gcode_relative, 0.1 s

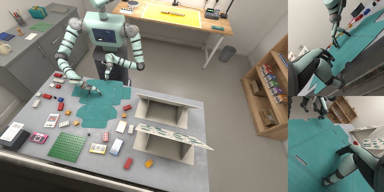R 529 -39 813, 1 2 -100, -1 100 2, 81, tips 9 -7 104, 18 89 104, 2 94 105. L 364 38 817, 36 1 -93, -93 -1 -36, 28, tips 13 -12 90, 13 -68 91, 5 -37 63. Base. Camera 1166 347 1741, -57 3 -82, -5 100 7

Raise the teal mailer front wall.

T1 G91 G1 X-1.5 Y-3.3 Z0.0
T1 M100 (middle) 0.6 -1.5 0.0
T2 G91 G1 X-0.7 Y0.3 Z-3.3 A0.1 B-0.5 C0.0 S28.0
